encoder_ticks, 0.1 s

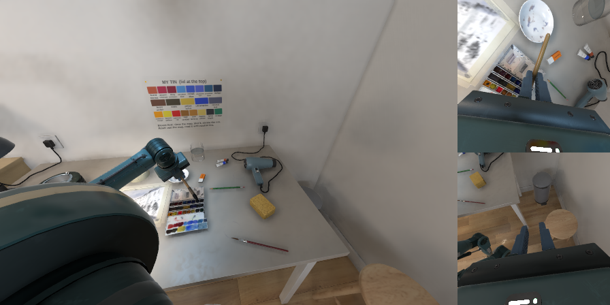R joints 1 39 38 127 78 -102 152, 384 -365 243, 57 42 -70, 65 -76 8, 23. L joints -19 58 25 119 48 -87 85, 384 492 128, 38 21 -90, 90 -32 30, 8. Torso joints 367. Base. Head 35 33. Camera 102 51 565, 69 48 -55, 57 -82 0
2061,2495,2481,3490,2931,890,3773,23,1837,2712,2328,3401,2589,1061,3010,8,367,0,0,2048,2444,2426

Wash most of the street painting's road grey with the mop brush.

2061,2495,2481,3489,2931,891,3772,23,1838,2713,2326,3401,2588,1061,3011,0,367,1,-3,2062,2442,2426
